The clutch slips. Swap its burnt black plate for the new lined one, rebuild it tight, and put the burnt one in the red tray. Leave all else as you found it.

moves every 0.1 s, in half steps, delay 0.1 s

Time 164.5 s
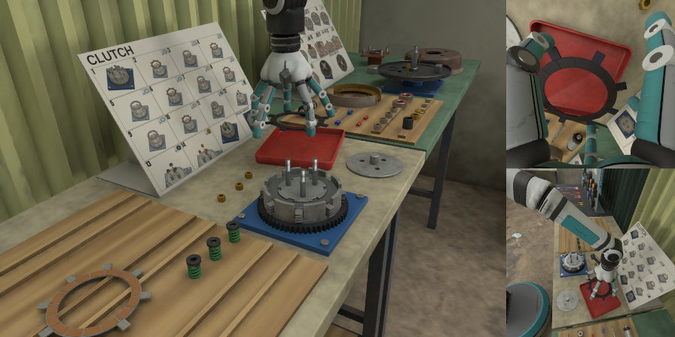C527 R515578461501600499449501586139t500420647i595469642m541556649r453568646l405469642e572464394

R501500503502502501500i497501501l503501502
hold
R501498498502500501500i497501501r506485503l502500501
R501498498
hold
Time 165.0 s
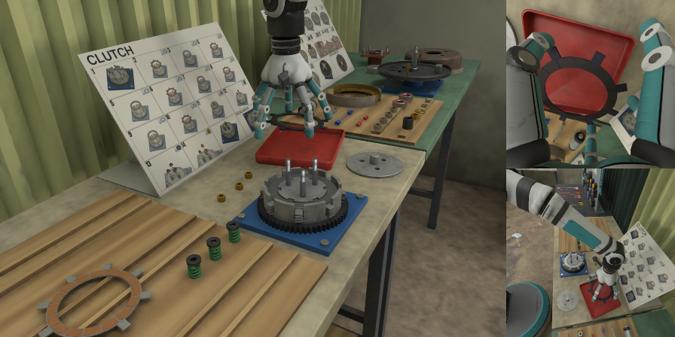C527 R515579463500600500451500587138t500420647i590471644m541556649r453567646l410471645e572466395

R501506498
R503524499
R503544497500502500500
R503554497
R501552498
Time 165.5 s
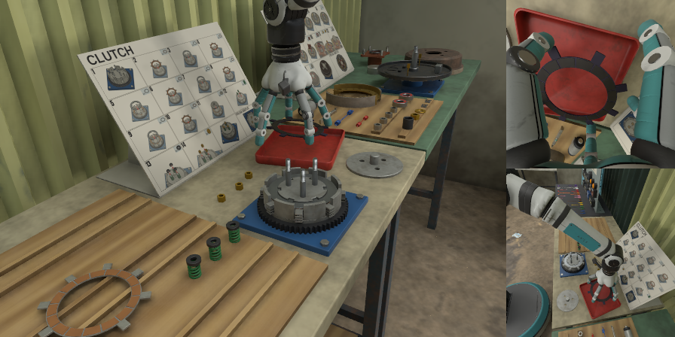C527 R515585463500600500452500588138t500420647i589471645m541556649r453567646l411471645e571469396

R501538498
R503522499
R503508499
hold
hold
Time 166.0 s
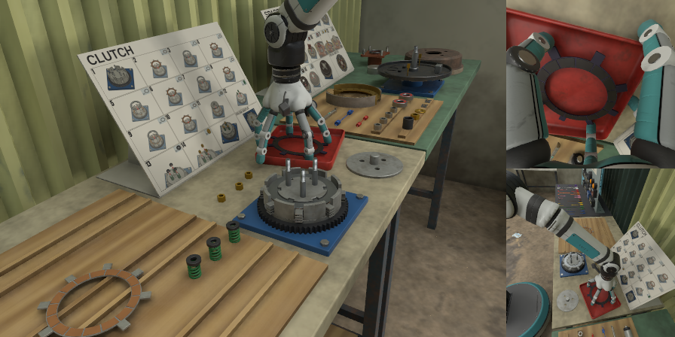C527 R515594463500600500452500588138t500420648i589471645m541556649r453567646l411471645e570474398

hold
hold
hold
R501496496
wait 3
Rt500506501r503491502
Rt500501500r501498500
Rt500499500r500501500
Rm501501500r500501500
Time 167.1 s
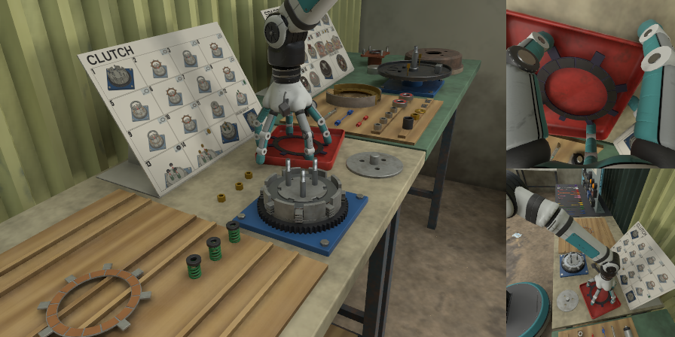C527 R515594462500600500452500588139t500419647i589471645m541556649r452568646l411471645e570474397

Rt500499500m501502500r499500500
Rr499500500
Rt500496501m503504501r497503501
Rt500496501i507498497m505507500r498503501l493498497
Rt500497500i515495491m507509499r499501501l485495492
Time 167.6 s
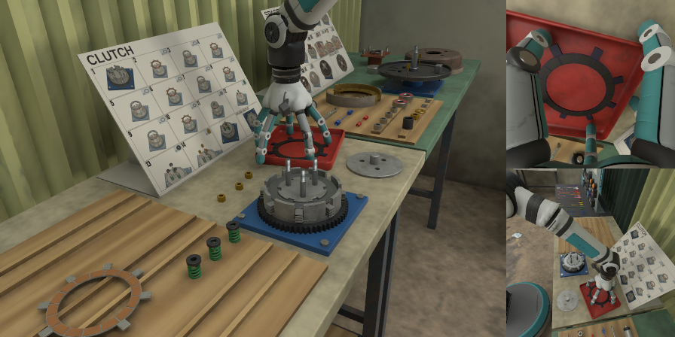C527 R515594462500600500452500588148t500415648i589471645m543559650r450571646l411471645e570474397

Ri516495490m506508498r500499500l482495489
R500494500t500500499i513496491m505506498l486496490
R502482501i510497492m503504498l492498493
R503472499i507497494
R503468499l496499496
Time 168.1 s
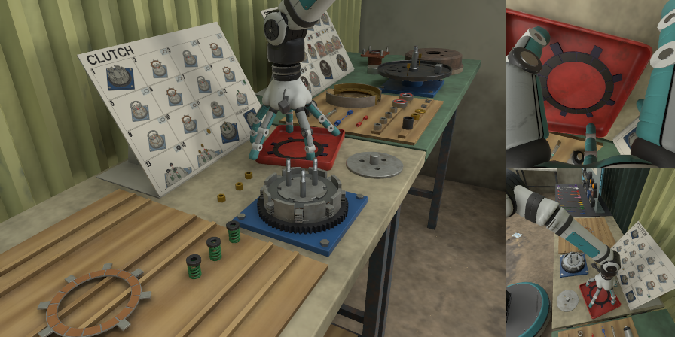C527 R515592462500600500452500588157t500414647i609465632m551569647r449571647l392465634e570473397

R501472498l496499497
R501484498i501500499
Rt500499500l496498496
Rl497499497
R503498499
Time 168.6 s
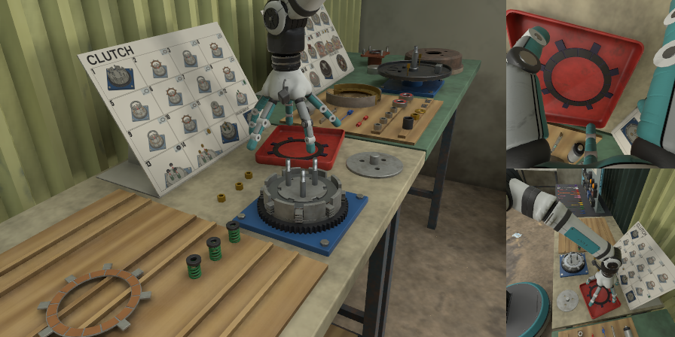C527 R515587462500600500452500588158t500413647i612464629m551570647r449571646l389464631e571470396

R500492494t500503500m499498500r501497500
R494478479500498500500t500506500m497496500r503494500
R482466457500494500500t500509500m495493500r505492500
R466462427500490500500t500510500m494492500r506492500
R454464404500490500500t500508500m494492500r506492500
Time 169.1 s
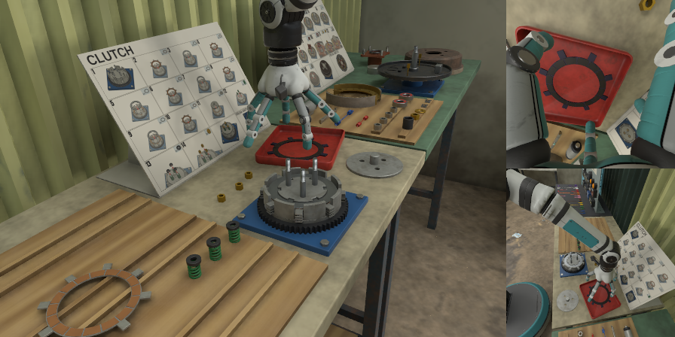C527 R512583456500600500449500586142t500421647i613464629m547564647r453564647l387464629e570465394

R450468392500490500500t500506500m494492500r507491500
R449472388500490500500t500505499m494492499r507491500
R450476386498490499500t500506499m494492499r507491500
R448480385498492499500t500507500m494491500r507491500
R447482387498492499500t500508500m493491500r507491500
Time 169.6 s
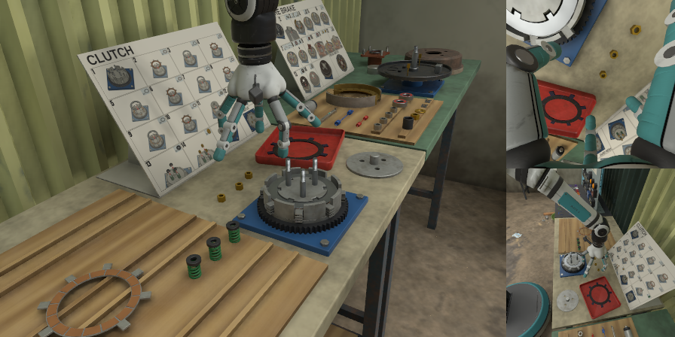C527 R497576427500600500442500581114t500432646i613464629m538552646r463550647l387464629e565454379

R447482387499492502500t500508500m493491500r507491500
R450484386499492502500t500508500m493491500r507490500
R450488386498494499500t500508500m493491500r507490498
R447490387498494499500t500508500m493490496r507490494
R447492387498492499500t500509500m493490492r507491490
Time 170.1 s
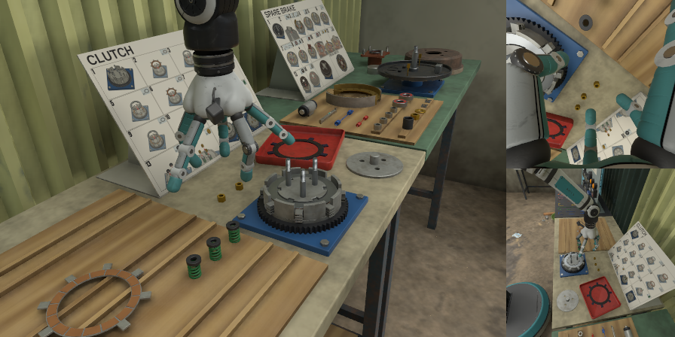C527 R483572397501600500437500577082t500444647i613464629m528538646r474536646l387464629e558449364

R448494385499492502500t500510500m494491489r506491488
R450496386499492502500t500511496m494492490r506492492
R449498388499492502500t500511492m494492494r502497496
R449502388498492499500t500511489m497497497r502497499
R449510388498490499500t500510490m498498499r502497499
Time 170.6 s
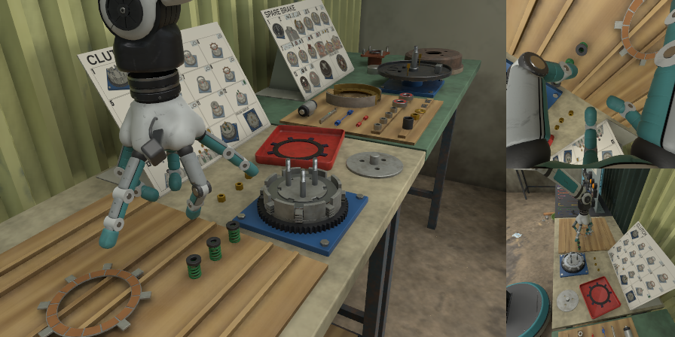C527 R468571366500600501431500573050t500461641i613464629m517524633r482524633l387464629e552451350

R448516390499490502500t500510494m499498500
R454526398499488502500t500502501i499500501m498497499r501498499l501500501
R463534417499490502500t500495504i501500500m500499500r500499500l500499500
R478538449497494501500t500498499
R491532476497496501500t500504496
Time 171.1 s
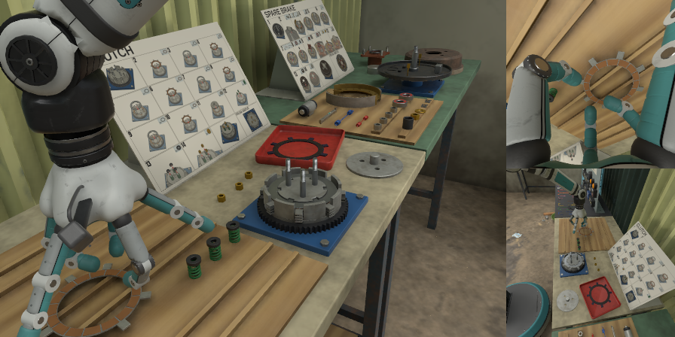C527 R455579340501600501425500566042t500467637i613463629m516522633r484522632l387463629e544463337

R498516493
Rt500504499l500501500
hold
hold
hold
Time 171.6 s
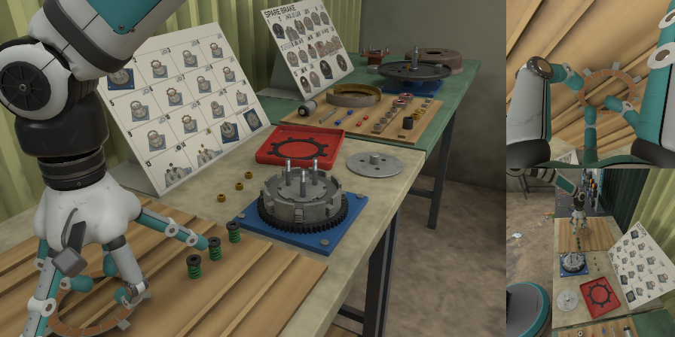C527 R454582339500600500424500565038t500473633i612464630m516522633r484522632l388464629e542467336

hold
hold
R503496503
hold
R504498501
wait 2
R503512499
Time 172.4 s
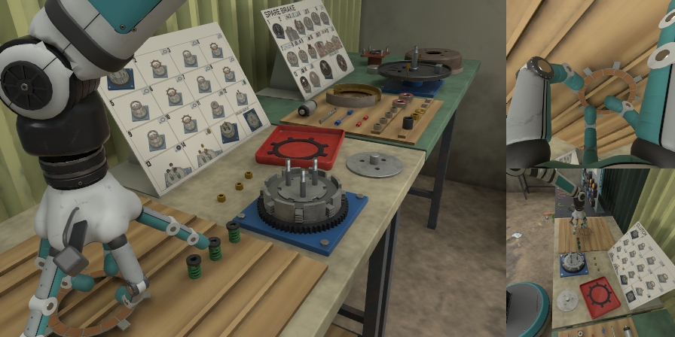C527 R454582339500600500424500565038t500473633i612464630m516522633r484522632l387464629e542467336

R503530499
R503546499
R503550499
R503542499
R502526501
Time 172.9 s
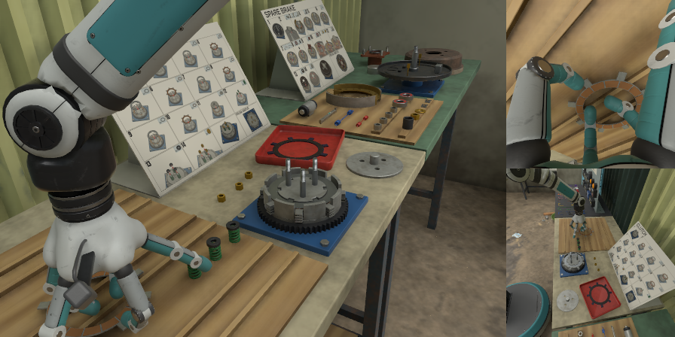C527 R454592338500600500424501565038t500473633i612464630m516522633r484522632l387464629e540473336

R502512501
hold
hold
hold
Rt500503500m498498500r502498500
Rt500505500m497496500r503496500
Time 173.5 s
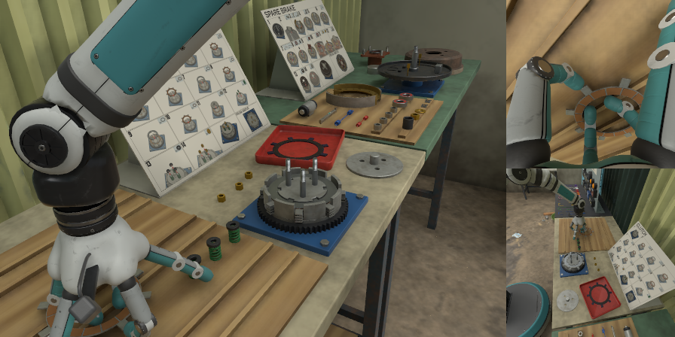C527 R454595338500600500424500565038t500473633i612464630m516522633r484521632l387464629e539476336

Rt500505500m497496500
Rt500504500m497496500r503496500
Rt500504500m497496500r503496500
Rt500500499m500499500r501500500
Rt500502497i500500499m499498498r501498498l501500501
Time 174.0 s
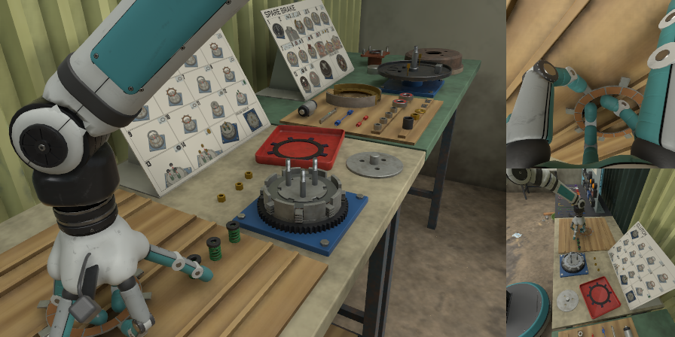C527 R454595338500600500424500565027t500478634i612464630m512518634r488517633l387464629e539476336

Rt500505495i498500502m498496496r502496496l505501505
Rt500507496i495501505m497495496r502495496l506502505
Ri494502505l506502505
R504490501i493502505m498494497l506502505
R503474503i495502504m499494497r501494497l506502505
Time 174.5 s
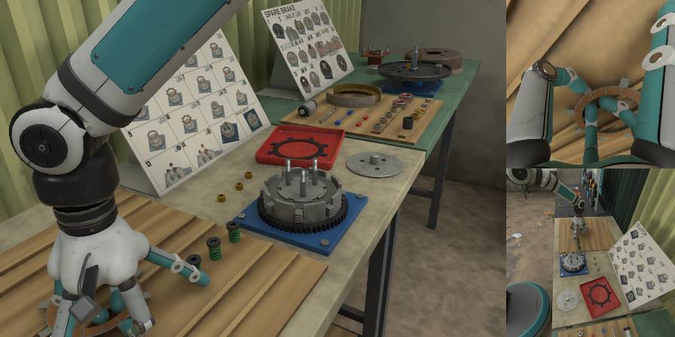C527 R454595338500600500424500565026t500478633i605466637m511518632r489518632l394466635e539476336

R512456510502508501500i497501502l506502504
R534442525502524501500t500507495m500494497l506502504
R558434543500538500500l506502504
R577438562498544499500i498501501r500494497l507502504
R587448571500544500500
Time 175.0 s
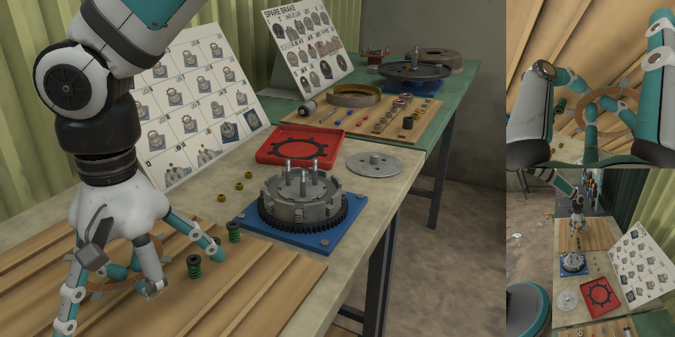C527 R462582345500600500438500579026t500478633i600468640m511517632r489517632l402468641e544462338

R592456575501540498500i496501502
R595462573501538498500i496501502m501494497r500493497l503501501
R596470576501536498500
R596474576500536500500i496501502m501493497r499493497l503501501
R598478576500538500500
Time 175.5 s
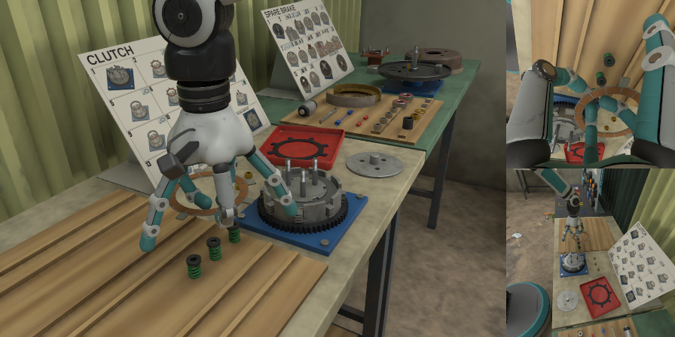C527 R487572364500600500470500595026t500478633i594469643m511517632r489517632l409470644e559441347

R598482576501540498500i496501502
R596490576501544498500
R584502568501546498500
R562516549501540498500i498501501m502494498r498493497
R537530530501526498500
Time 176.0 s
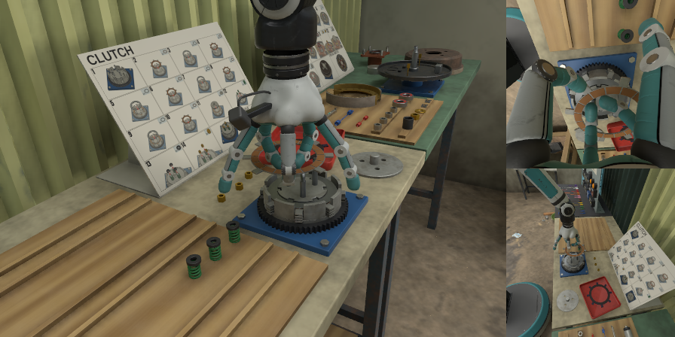C527 R511571383500600500509500600026t500478633i590470645m511517632r489517632l410471645e572431355

R517540512500512500500
R505542504
R502534501
R502522501m503494498
hold
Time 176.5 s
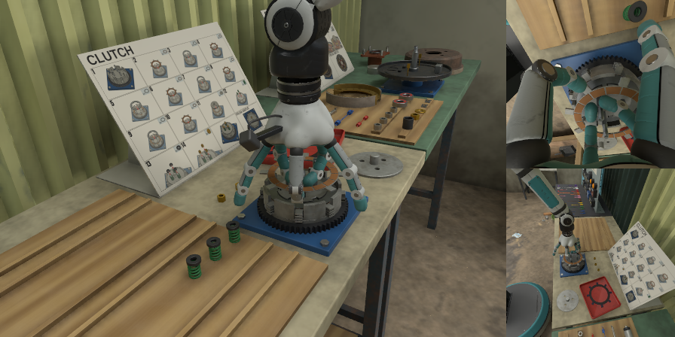C527 R514580386500600500518500598026t500478633i589471645m511517632r489517632l410471645e569435359

R503502499
Rm504494498r497493497
hold
hold
hold
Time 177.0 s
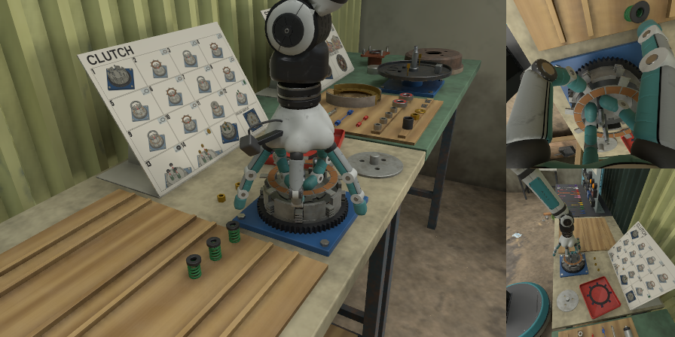C527 R514581385500600500518500598027t500477633i589471645m512517632r488517632l410471645e568436360

R502500501
R502502501497500501500
R502504501
R501506503497500501500
R502506501497500501500
R502506501497500501500
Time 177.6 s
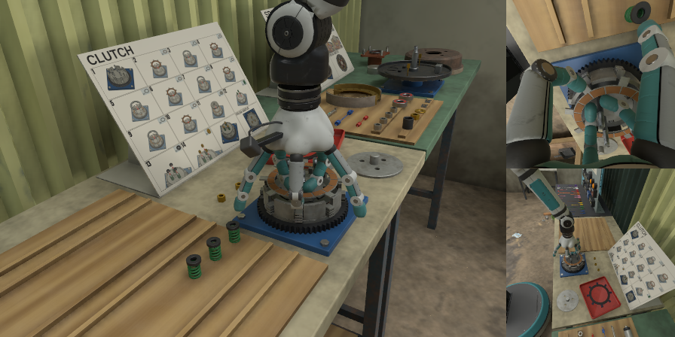C527 R513583385499600498518502598027t500477633i589471645m512517632r488517632l410471645e568437360

R504506501
R504508501
R502508501
R502506501t500509494r497494498
R502504501
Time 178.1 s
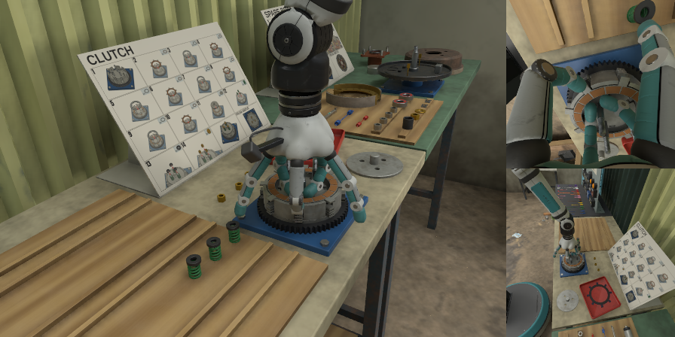C527 R513585385499600497518503598027t500477633i589471645m512517632r488517632l410471645e567439361

R502502501
R502502501
hold
hold
hold
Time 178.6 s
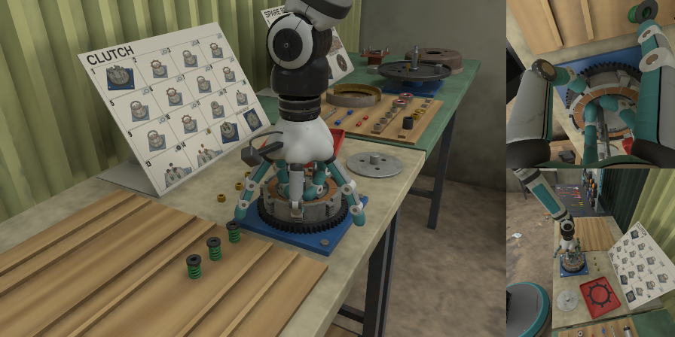C527 R513586385499600497518503598027t500477633i589471645m512517632r488517632l410471645e566439362

Rt500505497m501497499r499497499
Rt500501500m500499500r500499500
Rt500499500m500501500r500501500
Rm501501500r499501500
Rt500498500
Rt500498500i511497494m502503500r498503500l490497494
Ri515495491l484495491
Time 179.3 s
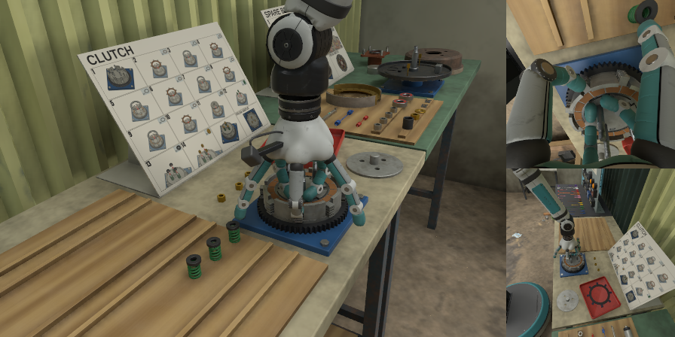C527 R513586385499600497518503598029t500476633i589471645m513518633r488518632l410471645e566439362

Ri515495491r498502500l486495491
R502490501502500501500i512496491l489496492
R502472501505500497500i509497492l491497493
R503454499505500497500i504499496l493498494
R503442499i507498493
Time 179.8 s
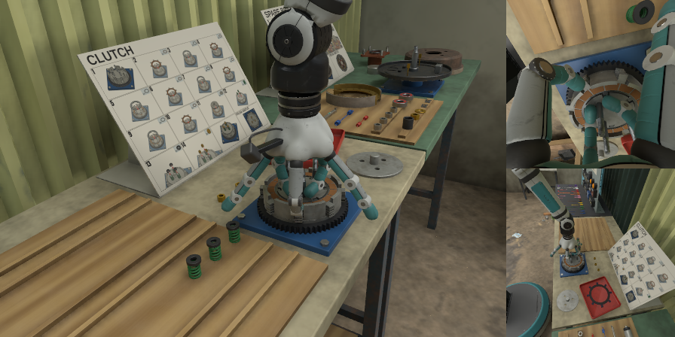C527 R513584386499600499518501598034t500475633i607465635m514520633r485520632l392465633e567438361

R511440512500492500500
R524444530500476500500l499500499
R544462555500462500500i506498494l499500499
R564482578500454500500i504498496
R573500590500454500500
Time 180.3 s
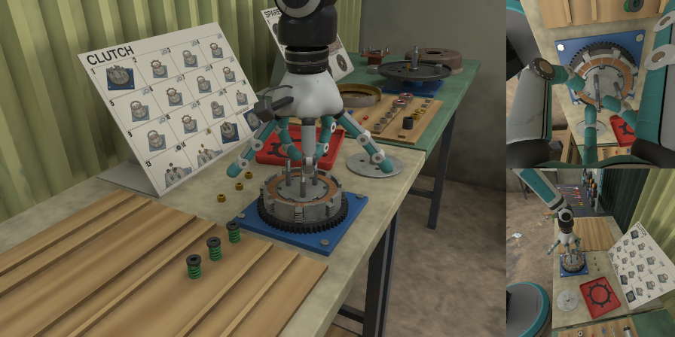C527 R518570391500600500502500600034t500475633i610465632m514520633r485520632l388464629e576430359

R573508590501454498500i504499496
R563510574501456498500i503499497
R544508553500462500500
R527504529502474501500
R511500512
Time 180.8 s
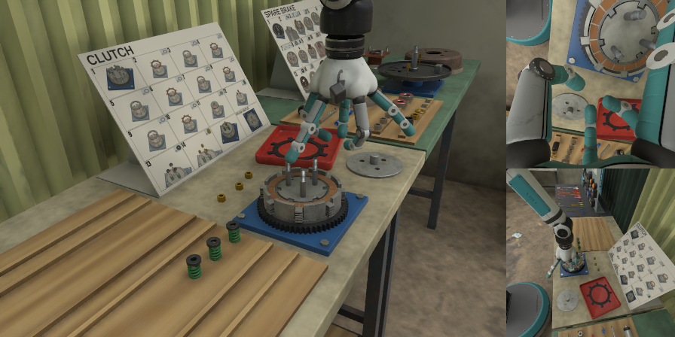C527 R534572412500600499462501593034t500475633i611464631m514520633r485520632l387464629e583430369

hold
hold
hold
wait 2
R501500498
hold
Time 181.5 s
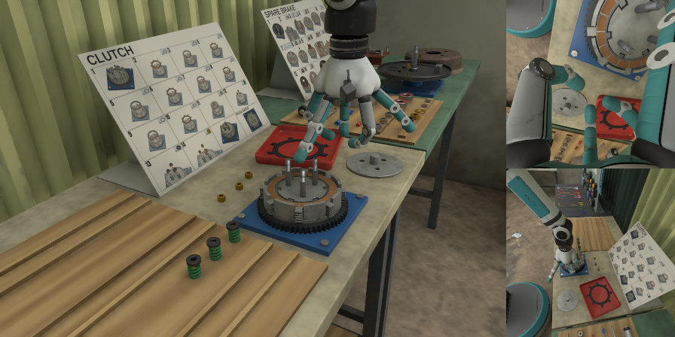C527 R536572413500600500458500591034t500475633i611464631m514520633r485520632l387464629e583430370

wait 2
Rt500498502m502502503r499502503
Rt500484510m510513511r491513511
Rt500464516m524532517r477532517
Rt500447511m533545511r467545511
Rt500456503m528539502r471540502
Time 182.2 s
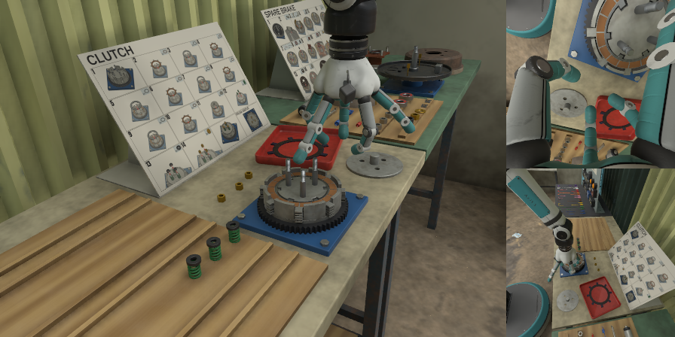C527 R535572413500600500458500591067t500458644i611464631m525534644r476533644l387464629e583430370

Rt500471497
hold
Rr498503499
hold
hold
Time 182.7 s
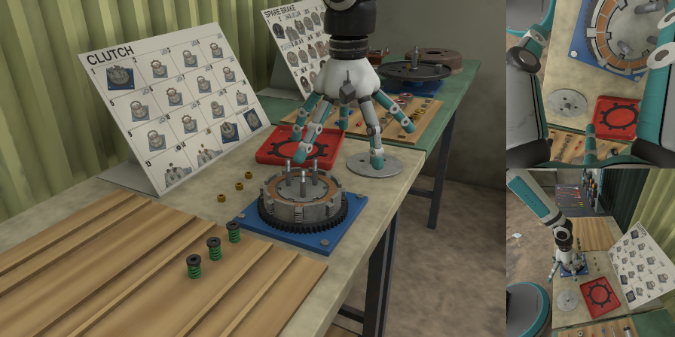C527 R535572413500600500458500591158t500411646i611464631m552572647r447573647l387464629e583430370

R508496507500490500500t500508500i501500499m498497500r502497500
R516496515500482500500t500512500m496494500r504494500
R519498520500482500500t500512500m494492500r506492500
R518500522500484500500t500509500i502499498m494492500r506492500
R518502522500486500500t500506500m494492500r506492500
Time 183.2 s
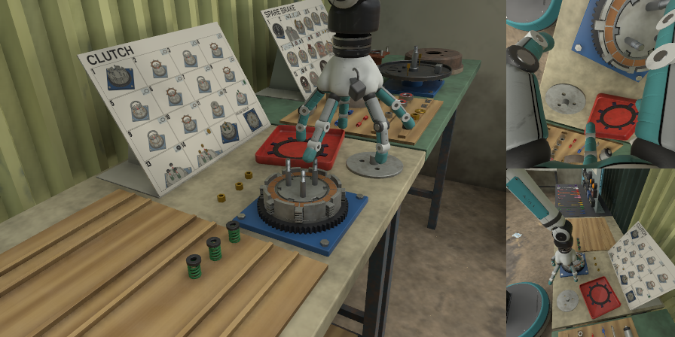C527 R538572416500600500449500586146t500422647i610464632m548566647r451567647l387464629e584430371

R519504520500488500500t500504500m494492500r506492500
R519506520500488500500t500504500m494491500r506491500
R519506520500488500500t500505500m493491500r506491500
R519504520500488500500t500507500m493491500r506491500
R519504520500490500500t500507500m493491500r507491500
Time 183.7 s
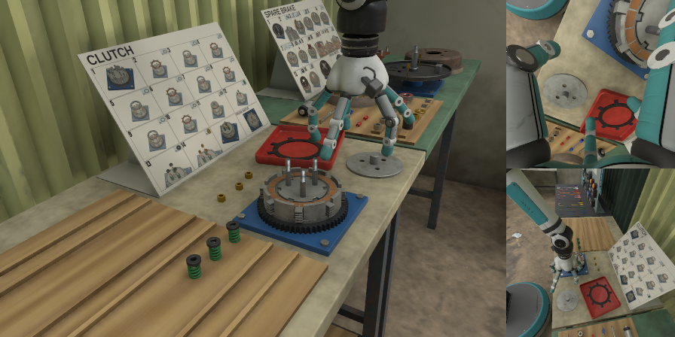C527 R542573421500600500439500579119t500430647i612464630m539553647r461554647l387464629e586431375

R519506520500490500500t500508500m494491500r507491500
R519506520500490500500t500508500m494491500r507491500
R517506520500490500500t500508500m493491500r507491500
R517506520502490501500t500507500m493490500r507491500
R519506520502490501500t500508500m493490500r507490500
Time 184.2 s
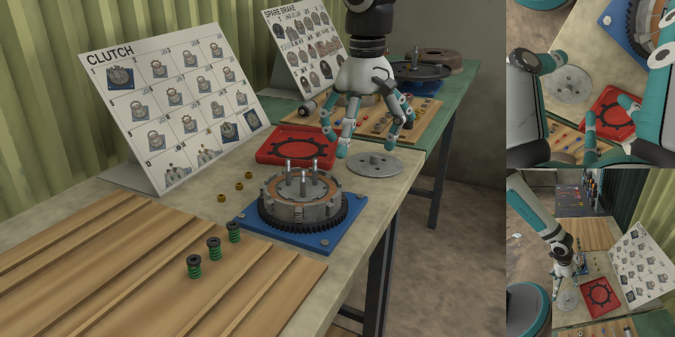C527 R547575427500600499432500573089t500442647i612464630m529540647r471541647l387464629e587433378

R519506519500490500500t500510500m493490500r507490500
R519506520501490498500t500511500m493490500r507490500
R517508520501490498500t500511500m493490500r507490500
R517508520500490500500t500511500m493490500r507490500
R517508518500490500500t500511500m496495499r504495499
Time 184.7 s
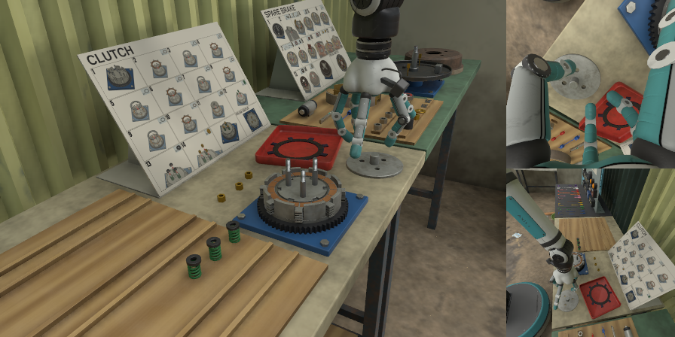C527 R551577432500600500425500566055t500457647i612464630m519525647r481526647l387464629e589435382

R517508518500488500500t500511500m496495499r504495499
R517508520500488500500t500511500
R517508520502486501500t500506500m499499500r500499500
R517510518502484501500t500503499m497496499r503496499l501500501
R514512515500484500500t500502500m500499500r501499500l500499500
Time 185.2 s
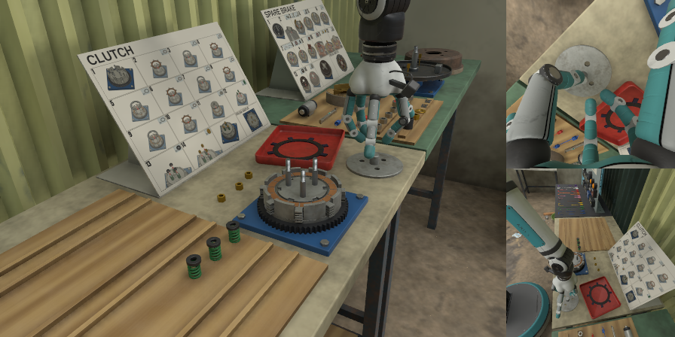C527 R556580438500600500418500557032t500474647i612464630m513518646r486519646l387464629e590437386

R512512514500486500500t500501500r500501500
R508508507500492500500t500505498i500500499m498498499r501498499l501501502
R504502501t500501500i501500499m501501500r500500501l500501500
Rt500501500m499500500r500499500
Rt500504498i501500499m498497498r502497498l502501502
